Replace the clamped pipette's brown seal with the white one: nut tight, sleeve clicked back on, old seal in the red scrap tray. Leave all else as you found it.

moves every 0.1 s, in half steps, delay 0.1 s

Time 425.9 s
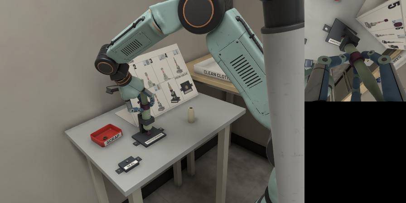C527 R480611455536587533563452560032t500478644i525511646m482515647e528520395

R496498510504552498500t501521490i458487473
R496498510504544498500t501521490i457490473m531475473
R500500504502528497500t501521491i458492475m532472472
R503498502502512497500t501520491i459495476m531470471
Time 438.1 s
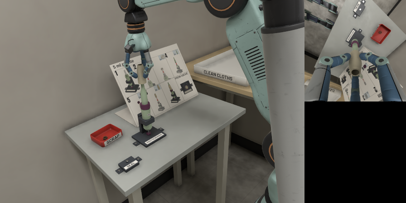C527 R481579457498600500428499569026t500479646i518510647m482511646e543513395

R500556500
R500550500m508495497
R498544499
R498540499
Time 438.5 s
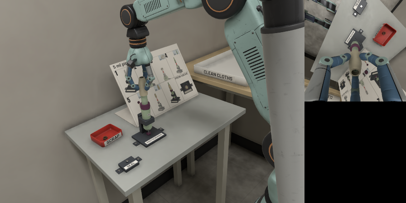C527 R481591457498600500428499569026t500479646i518510647m482511647e542513396

R500536500
R500528500
R500518500
R500510500
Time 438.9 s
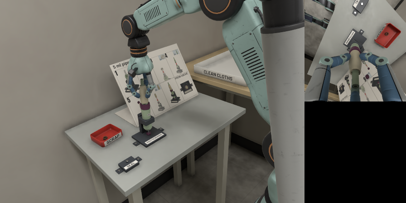C527 R481598457498600500428499569026t500479646i518510647m481510647e541514397

hold
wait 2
Rt500513494i483489491m518491491
R500500500t500522488i472483481m529484481
R500510500t500528483i466480473m535481473
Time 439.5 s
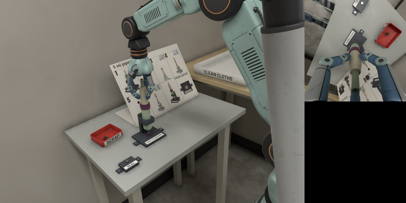C527 R481599457498600500428499569025t500480646i517510646m482510647e541514397

R500520500
R500526500t500527484m534481474
R500532500t500526485m533481475
R498530499i466481474m534480474
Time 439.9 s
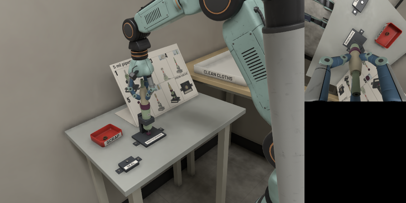C527 R481601457498600500428498569023t500481645i517509646m483510645e541514398

R498530499
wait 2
R497518501
R497506501
R498502499
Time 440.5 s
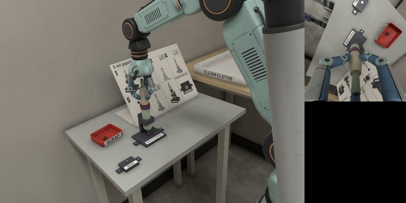C527 R481600457498600500428498569023t500481645i517509645m483510645e541514398

R500498500
R500496500
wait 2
Rt500514494i481489490m519489490
Rt500500499i499500500m501500500
Rt500498500i502501500m498501500
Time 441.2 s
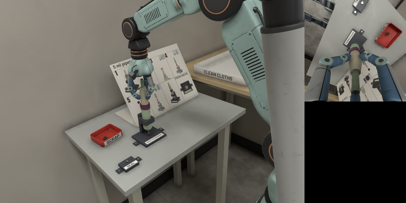C527 R481600457498600500428499569024t500480645i517510646m482510646e541514397

Rt500496500i503502500m497502500
Rt500490500i510506499m491505499
Rt500484501i514508500m486508500
Rt500489501i511507500m489506500
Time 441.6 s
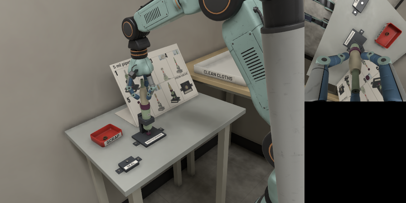C527 R481600457498600500428499569039t500472645i523513646m476514646e541514397

hold
Ri502501500
hold
R503492495503500502500
R513478487508500505500
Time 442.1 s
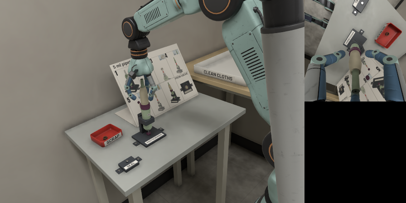C527 R481600457498600500428499569058t500464646i532518646m468519646e541514397

R524464477516500512500
R534458467522500521500
R541456460525500525500
R543456458524500526500
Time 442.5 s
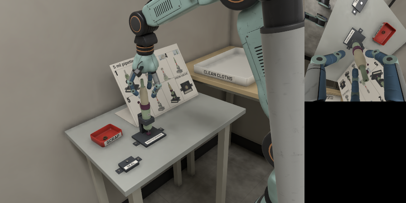C527 R485593452489599511429484568058t500464646i532518646m468519646e552507387

R541458460524500526500
R541460460525500525500
R541460460525500525500t500499500
R541458460525500525500
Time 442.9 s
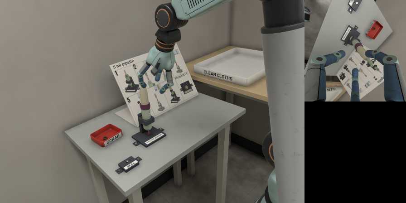C527 R494583444470591529435458563058t500464646i532518646m468519646e572501367

R536464466521500523500
R529472473516500517500
R517484484508500510500
R506494494504500505500
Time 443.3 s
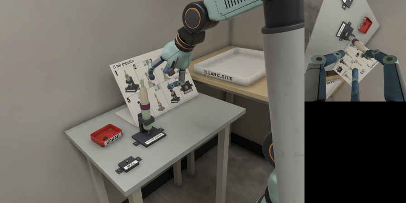C527 R502575436455578543444438554058t500463646i532518646m468519646e588503350

hold
hold
hold
hold
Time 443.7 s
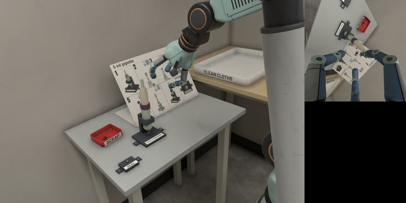C527 R502574436453576545445435553058t500463646i532518646m468519646e590504348

hold
hold
hold
hold
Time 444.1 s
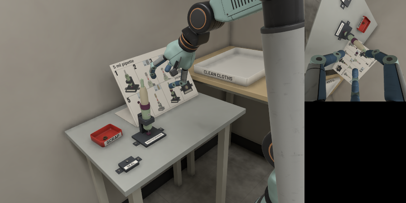C527 R502574436454577545445436553058t500463646i532518646m468519646e590504348

hold
hold
hold
hold
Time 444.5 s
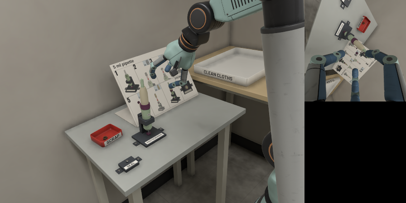C527 R502574436454577545445436553058t500463646i532518646m468519646e590504348

done
